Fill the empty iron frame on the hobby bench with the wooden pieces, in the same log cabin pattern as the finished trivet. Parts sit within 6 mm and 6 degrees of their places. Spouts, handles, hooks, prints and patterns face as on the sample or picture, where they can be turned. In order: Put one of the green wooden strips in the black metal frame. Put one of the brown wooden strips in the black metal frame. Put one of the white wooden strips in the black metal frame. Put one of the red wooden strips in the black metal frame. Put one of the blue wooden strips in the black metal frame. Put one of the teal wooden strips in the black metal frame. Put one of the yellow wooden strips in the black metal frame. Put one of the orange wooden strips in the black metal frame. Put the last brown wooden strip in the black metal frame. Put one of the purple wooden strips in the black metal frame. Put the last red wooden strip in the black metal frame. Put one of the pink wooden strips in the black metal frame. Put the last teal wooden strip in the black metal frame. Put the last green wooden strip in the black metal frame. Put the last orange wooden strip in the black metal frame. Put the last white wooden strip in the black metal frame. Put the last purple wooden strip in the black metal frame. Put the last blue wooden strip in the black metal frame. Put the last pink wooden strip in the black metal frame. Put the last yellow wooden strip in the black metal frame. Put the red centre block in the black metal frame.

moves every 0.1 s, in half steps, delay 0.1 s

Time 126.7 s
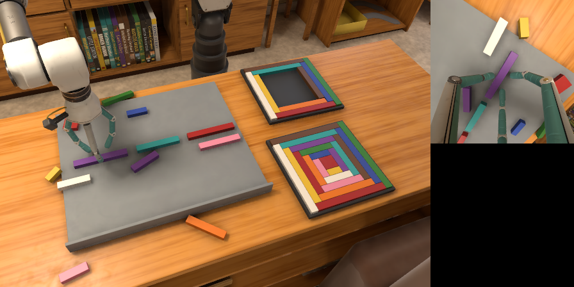C551 R430685385500600500466500594040t500473700i523513700m477513700e383602460

R501522503
hold
hold
hold
hold
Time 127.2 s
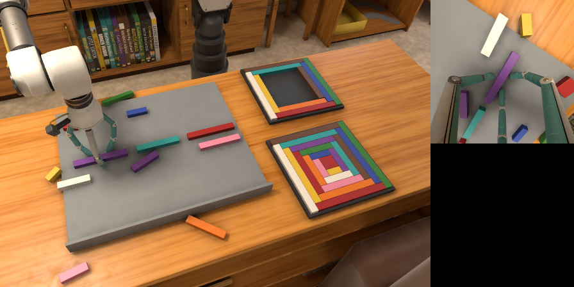C551 R430689385500600500467500594040t500473700i523513700m477513700e383603460

Rt500504501i496498500m504498500
Rt500503501
Rt500504501
Rt500506500
Rt500506500
Rt500507499
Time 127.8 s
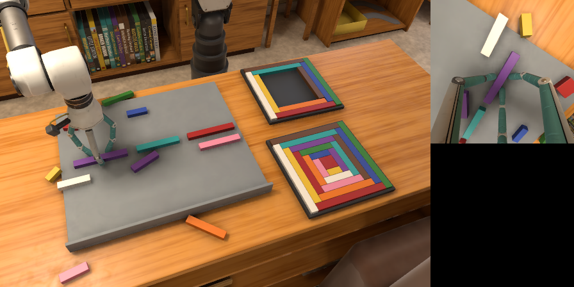C551 R430689385500600500467500594030t500480701i519512700m481511700e383603460

Rt500508498
Rt500509497i500498499m499498499
Rt500509497i500496498m499496499
Ri500494499m499494499
Ri500493499m500493499
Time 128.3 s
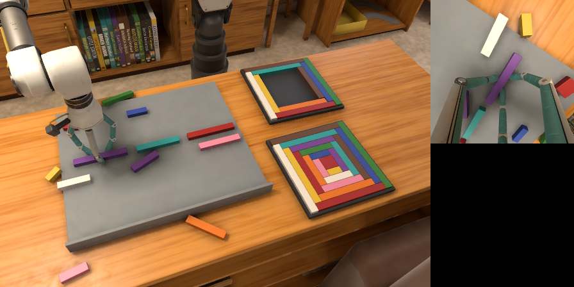C551 R430689385500600500467500594029t500484700i519513699m480513699e383603460

Rt500507498i499492499m501492499
Ri499492500m502492500
hold
R505484504
R508458506
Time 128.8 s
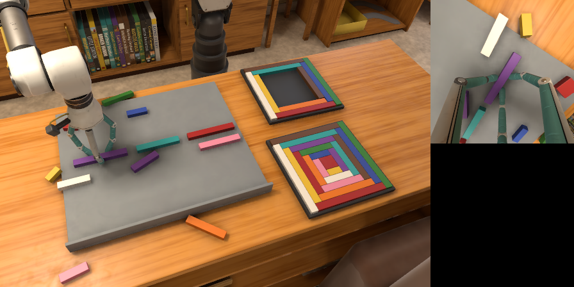C551 R430689385500600500467500594028t500483700i519511700m481511700e383603460

R528440520
R559440543
R590452562e504486495
R610468573500500500500e510484489
R616480578501500498500e515482483
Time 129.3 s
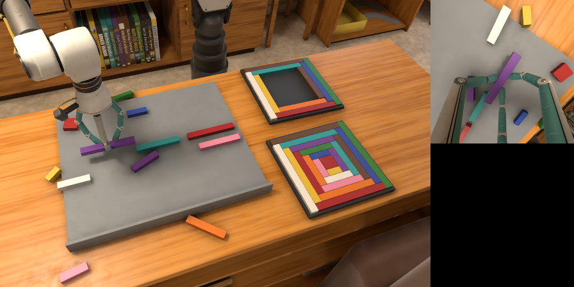C551 R441679392500600500467500594028t500483700i519511700m481511700e384600460

R617488581e518486475
R619494581e526484472
R619496581501502498500e531482466
R619496581e542478458
R617496581502502496500e546474457
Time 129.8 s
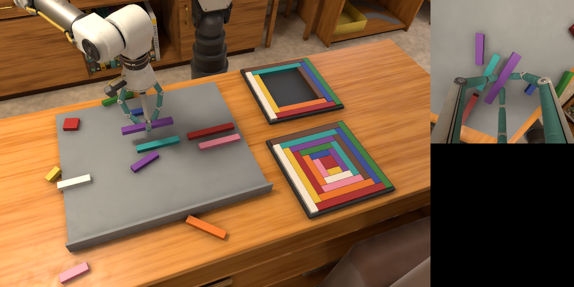C551 R468678409501600500468500595028t500483700i519511700m481511700e390596453

R618496579
R618498579
R617498581
R617498581
R619498581502500496500e590474444
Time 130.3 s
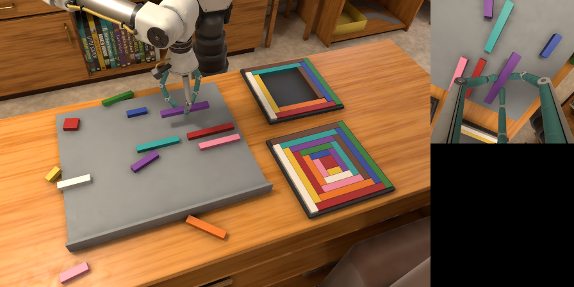C551 R492678426502600500468500595028t500483700i519511700m481511700e405590441

R619498581e599470447
R619498581
R617498581501502498500
R617498581
R617498581502502496500
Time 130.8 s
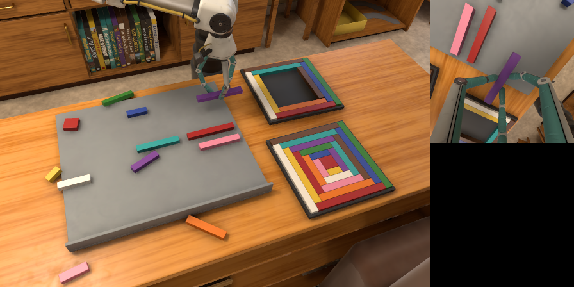C551 R514678440503600501469500595028t500483700i519511700m481511700e430583429

R617498581e628482471
R618498579e635482481
R617498581
R619500581
R617502581
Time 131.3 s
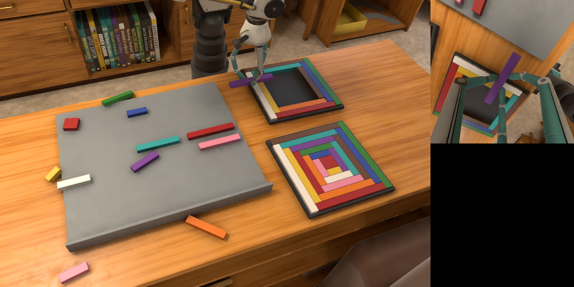C551 R542678458504600501469500595028t500483700i519511700m481511700e461579425

R617506581500500496500
R603514572
R578526556e593514514
R549526536501502498500e559514510
R525518518e527510504
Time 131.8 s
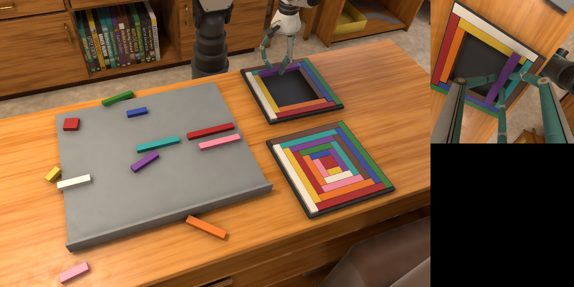C551 R561682471505600501470500595028t500483700i519511700m481511700e485581428

Re508502502
hold
hold
hold
hold
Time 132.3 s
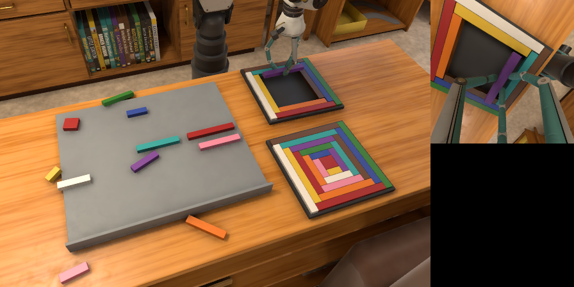C551 R562683472505600502470500595028t500483700i519511700m481511700e486581429

hold
R500500500
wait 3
R500508504
R497516505500498500500
R497520505
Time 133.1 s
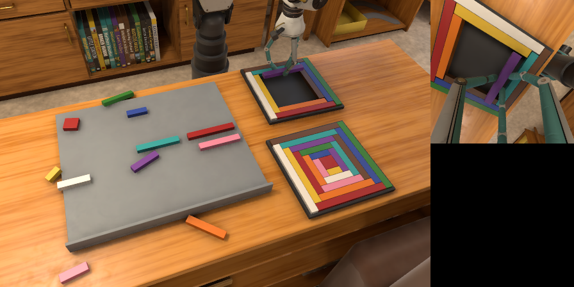C551 R562684472505600502470500595028t500483700i519511700m481511700e486581428

R498516504
R497510501
R496504500
R497504501497500505500
R501506503496500509500
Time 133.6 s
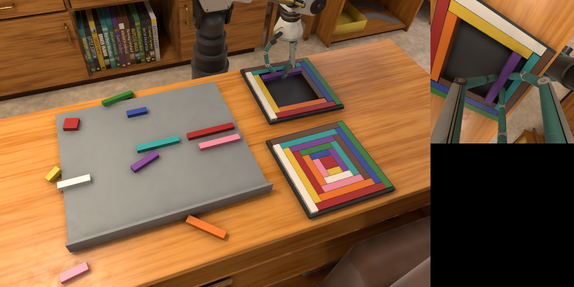C551 R561686472505600502469500595028t500483700i519511700m481511700e487583428

R505514504496500509500
R505518504
R503516503
hold
hold
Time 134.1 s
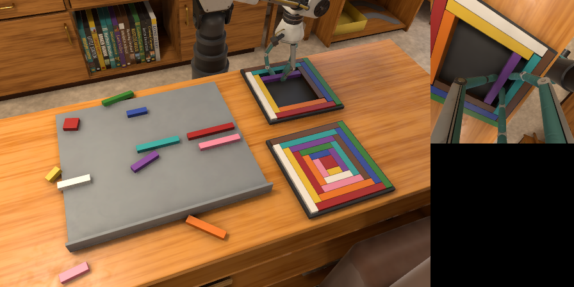C551 R561690472501600500469500595028t500483700i519511700m481511700e491584429

hold
Rt500503500i500500499m500500499
Rt500501500i500500501m500500501
Rt500499500i501500500m499500500
Rt500499499i502500500m498500500
Rt500498500i502501500m497501500
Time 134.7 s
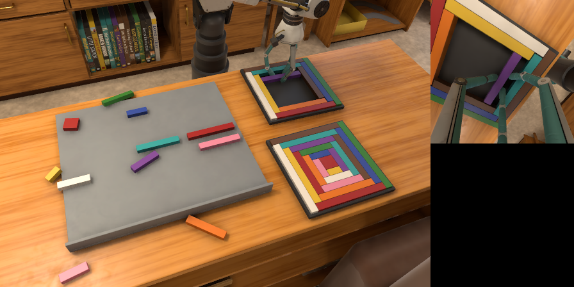C551 R561690472501600500469500595032t500480700i520512700m480512700e491584429

Rt500497500i503501500m497501500
Rt500497500i503501500m497501500
Ri504501500m499500500
Ri502501500m501499500
hold
R502496501505500503500
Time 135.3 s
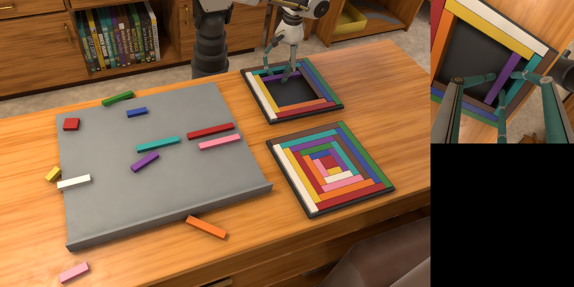C551 R561690472501600500469500595038t500477700i524513700m478512700e491584429

R503494497513500506500
R505492494524500509500t500498500i498499500m501500500
R506490492533500511500t500499499i496498499
R504490491538502513500t500500499m501500499
R503490493540502514500i498499500
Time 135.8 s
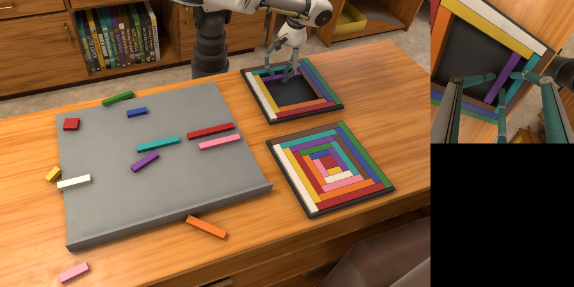C551 R562688472496599514470486594036t500476700i521512700m479512700e487591426

R502492501534500511500
R499496513m501500500
R494498522510500502500
R493498530
R495498526
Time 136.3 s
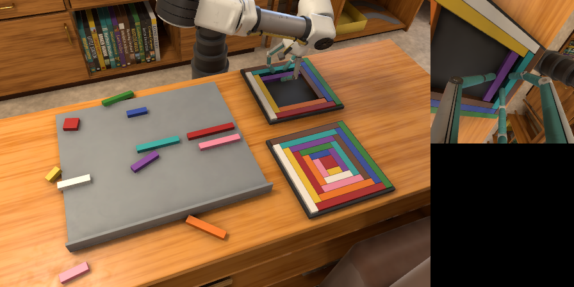C551 R561687474490594532471467590034t500477700i520512700m480512699e486598424

R495498520
R499498513
hold
hold
Rt500501500
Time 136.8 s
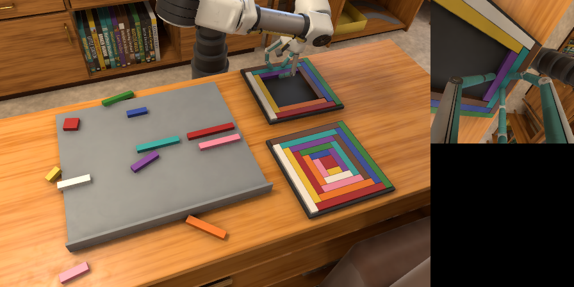C551 R560687477490594532472467590034t500476700i520512700m480512699e486598424

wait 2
R502498501t500499500i501501500m498501500
R502494496
R497474492
R490454484497500501500
R466448460494500499500
R438456434490498498500
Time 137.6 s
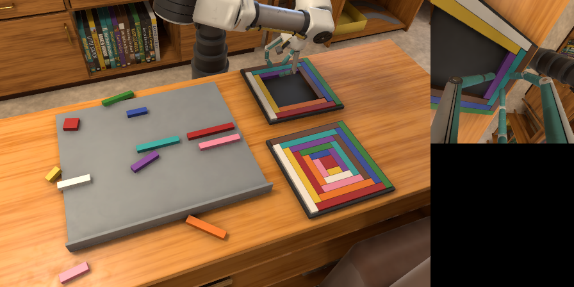C551 R558682474490595531472468590037t500475700i521512700m478513700e483595424

R418470411488498497500
R408482403486498496500
R409488401485498495500e386478498
R409494401485498495500
R409494401482498496500
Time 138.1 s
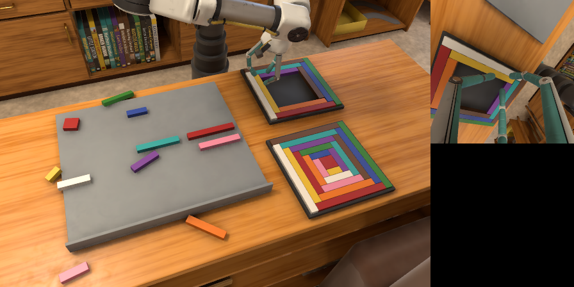C551 R540678453494597521469478593037t500475700i521512700m478513700e459589423

R408498403484498497500
R408498403484498497500
R409498401484498497500
R409498401482498496500e393500526
R409500401482498496500e401502529
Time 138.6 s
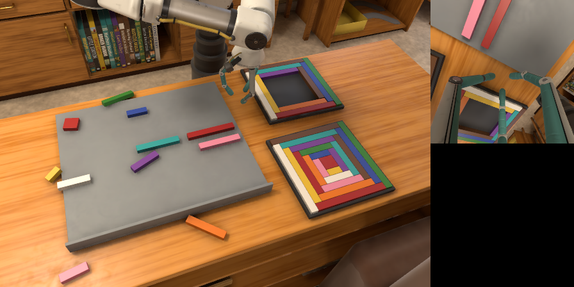C551 R521678431497599510468489594037t500475700i521512700m478513700e436589426

R408506403485498495500e406506532
R413512407486498496500e413516530
R431526426488500497500
R451534449
R475528473
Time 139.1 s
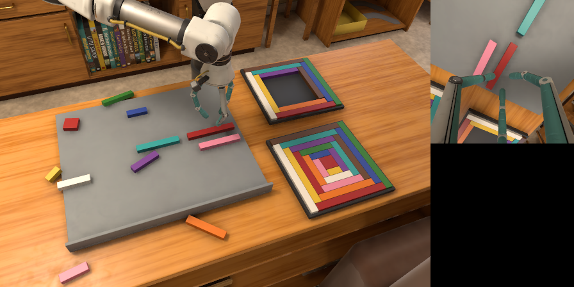C551 R505682413500600501467499594037t500475700i521513700m478513699e420592431

hold
hold
hold
hold
R503512503
R503524503
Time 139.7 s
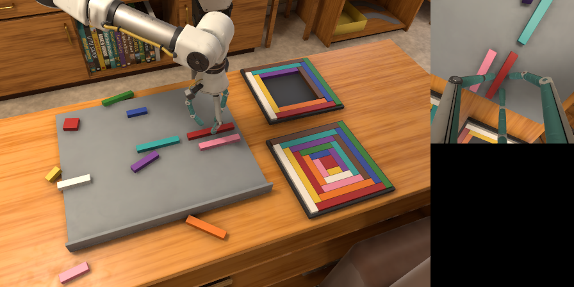C551 R503684411500600500467500594037t500475700i521513700m478513699e419593432

R501530503
R501524503
R501512503
hold
hold
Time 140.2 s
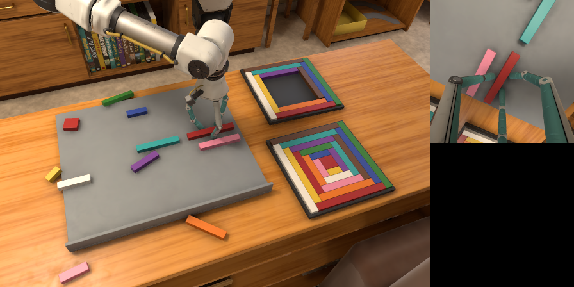C551 R503689411500600500467500594037t500475700i521513700m478513699e420595431

hold
Rt500503501i498499500m502498500
hold
Rt500504501
Rt500506500m501500500
Rt500506499
Rt500507499
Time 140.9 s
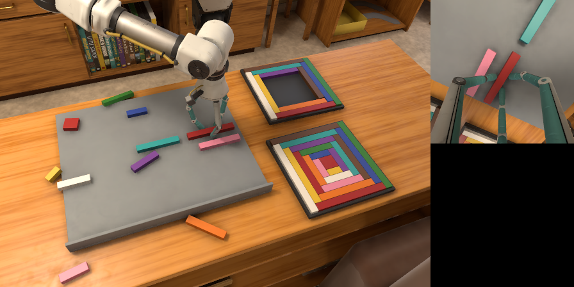C551 R503689411500600500467500594030t500482701i519512700m481512700e420595431

Rt500508498i499498499m501499500
Rt500508498i499497499m501497500
Rt500509497i499495498m501495499
Ri499493498m501493499
Ri498492499m501492499
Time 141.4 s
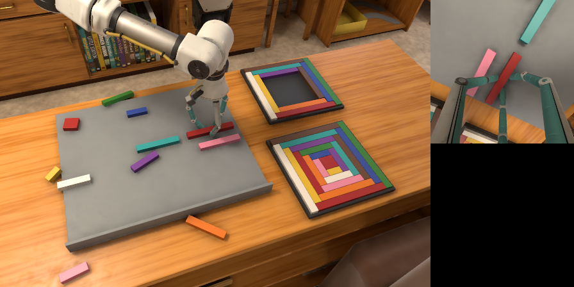C551 R503689411500600500467500594029t500484700i519513699m481513700e420595431

Rm502492499
hold
hold
R505474504498494499500
R511450510498488499500
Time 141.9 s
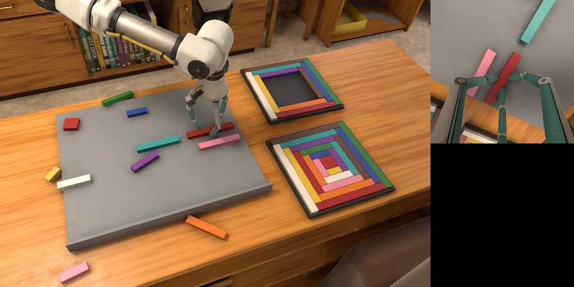C551 R503689411500600500467500594028t500483700i519511699m481512700e420595431

R527440523498474499500
R544448538500464500500e528474493
R555464548502456501500
R561476550502452501500
R560484552501452498500
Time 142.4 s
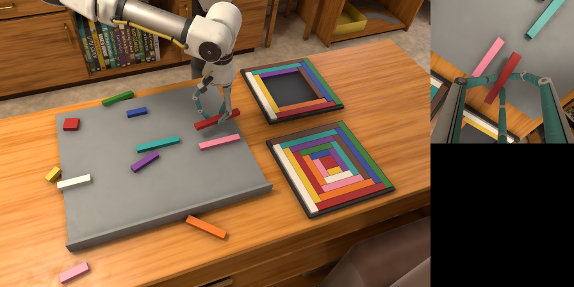C551 R511680417500600500447500585028t500483700i519511699m481512700e425590429

R559490549501450498500
R557492548501452498500
R557494548503452499500
R555496548503452499500
R553496547503452499500
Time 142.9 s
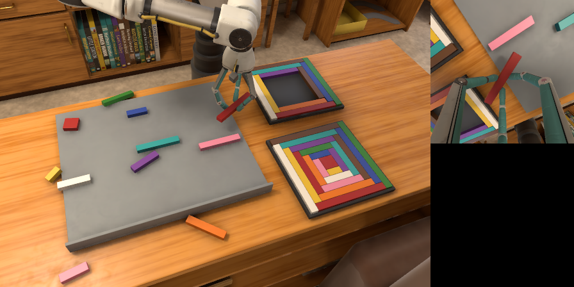C551 R523678427501600501421500561028t500483700i519511699m481512700e436589426

R554498545501452498500e552498489
R556496546501450498500
R556498546501450498500
R556498546503450499500
R556500546503452499500
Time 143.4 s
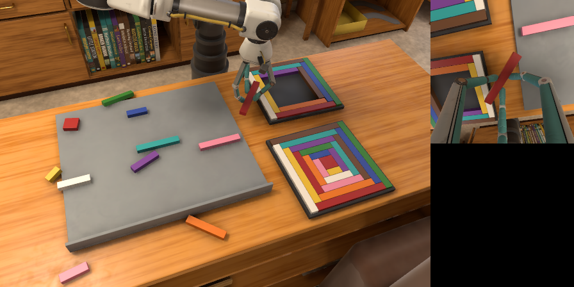C551 R534678436501600503404500529028t500483700i519511699m481512700e448589424

R557500548503452499500
R559500549503452499500
R560502552502452501500
R562504553500452500500
R563506554500452500500
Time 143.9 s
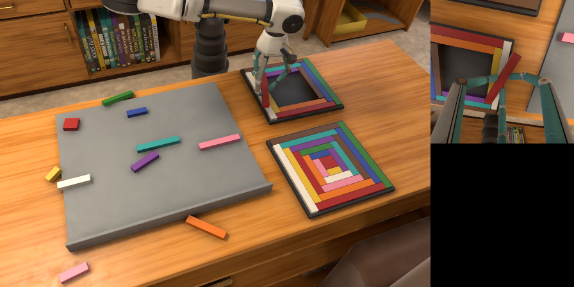C551 R546678445499600505400499495028t500483700i519511699m481512700e463591422

R557516548501460498500e569512503
R544526538503468499500
R527524523
R512514512500490500500
hold
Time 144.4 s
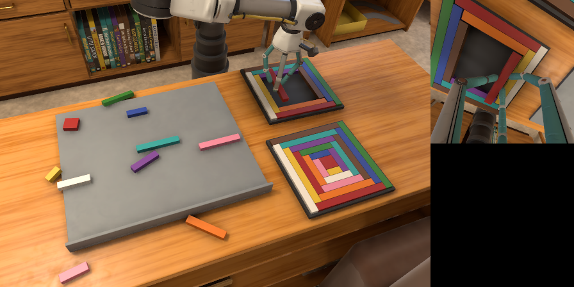C551 R555682453498600505404500471028t500483700i519511699m481512700e474593423

hold
hold
R502506501
R503514499
R503518499
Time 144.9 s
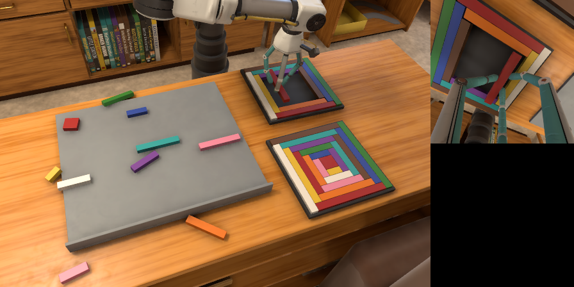C551 R555683453498600505405500470028t500483700i519511699m481512700e474594423

R503516499
R503510497
R503504495
R501504498495500497500
R500506504491500496500
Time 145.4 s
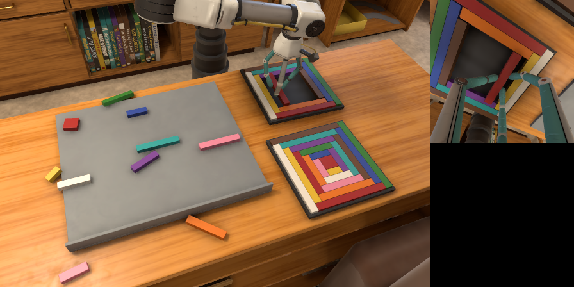C551 R556686452498600505405500470028t500483700i519511699m481511700e475595423

R499512506
R499518506
R500516504
R500508504
hold
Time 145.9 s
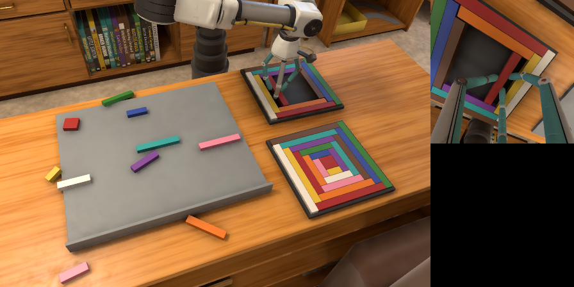C551 R556689453500600501405500470028t500483700i519511699m481511700e475596423

hold
Rt500503500i500499500m500500499
Rt500501500i500500501m500500501
Rt500499500i501500500m499500500
Rt500499499i502500499m498500500
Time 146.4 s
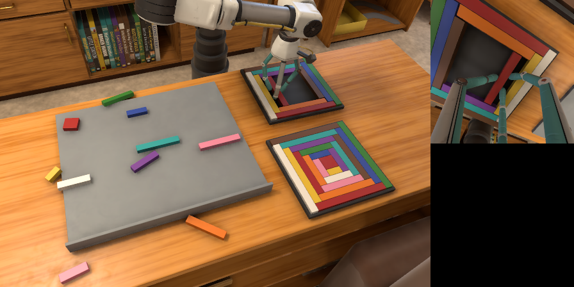C551 R556689453500600501405500470031t500481701i520512700m480512700e475596423

Rt500498499i502501499
Rt500498500i503501500m497501500
Rt500498500
Rt500496500i501500500m499500500
R503496503497502505500i498499500m502499500
R505494504493502515500t500499500i497498500m503498500
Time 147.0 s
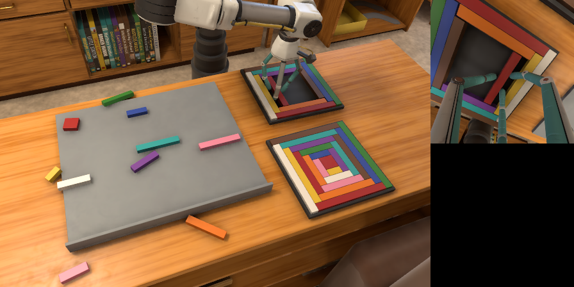C551 R556689453499600501405499470036t500476700i521513699m478513700e475596423

R509492504491500524500t500500499
R513490506487500534500
R513490506487500538500
R512490508485500542500
R503492503489500534500
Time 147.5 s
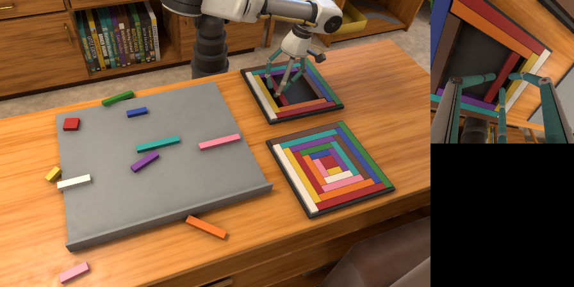C551 R556688453477597493407476471033t500477699i520511699m480511700e493592428

R491494500492500523500t500501500
R478496494
R474498495
R476498495
R482498496
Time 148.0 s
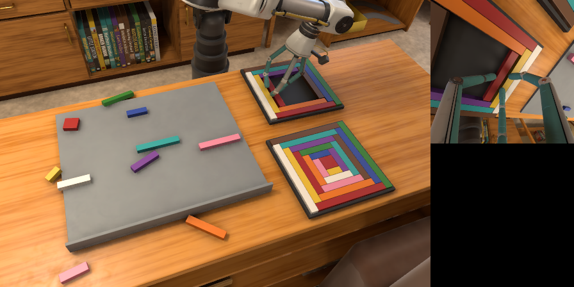C551 R551687452468594490410466472033t500477699i520511699m480511700e496591429

hold
R496498500
hold
Rt500501500
hold
Rt500502500
Rt500499500i503502500m497502500
R505498503t500498500
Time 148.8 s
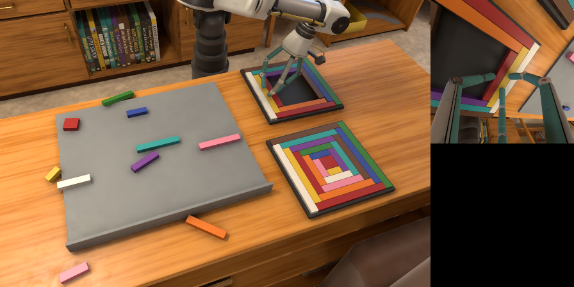C551 R551687451468594490410466472037t500475700i521512699m479512700e495591429

R507494503
R504474500501504498500e495484502
R495454491500512496500
R478450472501524494500
R461460456502536492500
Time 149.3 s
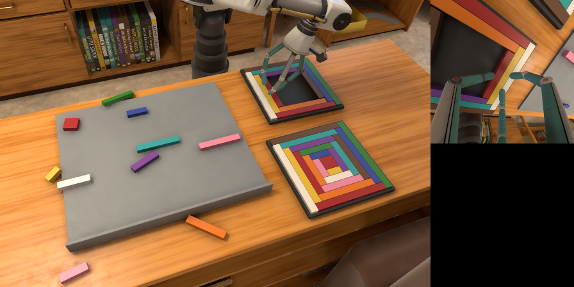C551 R550682450469595492408468477040t500474700i523513699m477513700e492587428

R452474442502544492500
R451482440501548489500
R452488442501548489500
R453492445499548488500
R453494445498548490500
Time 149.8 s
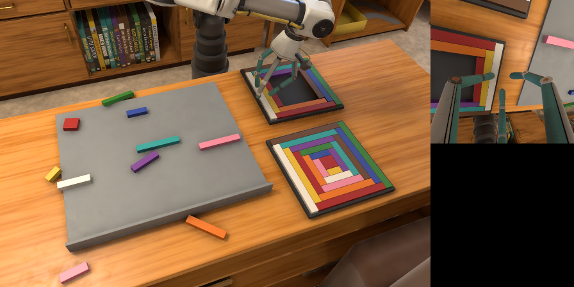C551 R539678437476597503404476512040t500474700i523513699m477513700e472587424

R454494448498548490500
R455494449498548490500
R455496450496548489500
R455496450495548491500e424502502
R455498450495550491500e427498506
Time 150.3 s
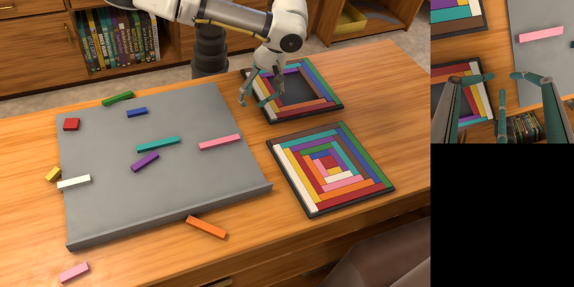C551 R530678426485599507412484545040t500474700i523513699m477513700e455588423

R455498450494550493500e430500508
R455498450493548492500
R455498450491548491500
R455500450491548491500
R454502448493548492500
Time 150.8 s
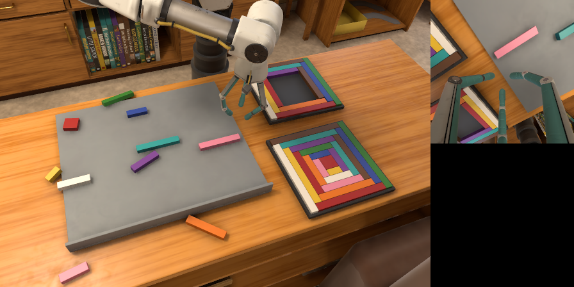C551 R522678416494600507431491572040t500474700i523513699m477513700e440588425

R452504447492548494500
R451506444491548496500
R450510446489548495500
R458522452491540496500
R467532463493532497500
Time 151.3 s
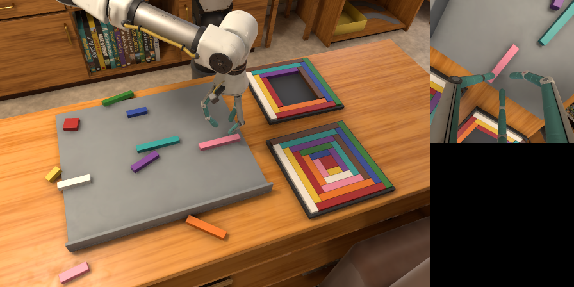C551 R511681403500600501461499592040t500474700i523513699m477513700e429590428

R481528480496520498500
hold
hold
hold
R501512503
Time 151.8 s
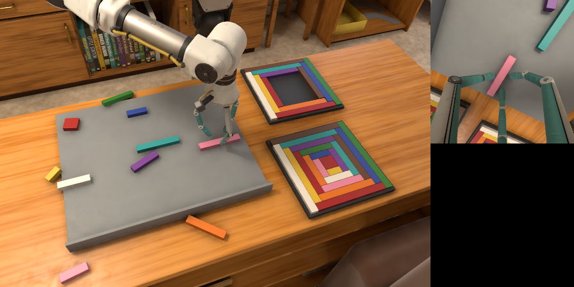C551 R510684401500600500467500594040t500474700i523513699m477513700e427592428

R501526503e503506497
R501530503e506508496
R504522502e503508497
hold
R501504503
